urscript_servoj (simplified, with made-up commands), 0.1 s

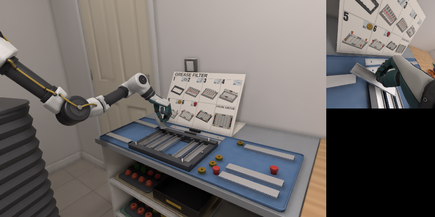R joints 25 25 73 -4 -74 47, 524 -501 924, -3 0 -100, 61 -80 -2, 0, tips 15 41 124, 24 53 126, 6 54 125, -10 43 56, -22 42 51. Torso joints 441. Base. Camera -330 -943 1284, 85 43 -30, 43 -90 -7
servoj([0.4363, 0.4335, 1.2728, -0.0713, -1.2998, 0.8140])
rq_move(255)
set_thumb([0.015, 0.041, 0.124])
set_index([0.024, 0.053, 0.126])
set_middle([0.006, 0.054, 0.125])
set_ring([-0.010, 0.043, 0.056])
set_little([-0.022, 0.042, 0.051])
set_torso([0.441])
set_base([0.000, 0.000, 0.0000])

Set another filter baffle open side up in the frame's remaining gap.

servoj([0.3998, 0.4887, 1.2819, -0.0895, -1.3816, 0.9876])
set_thumb([0.017, 0.055, 0.119])
set_index([0.022, 0.046, 0.123])
set_middle([0.006, 0.047, 0.122])
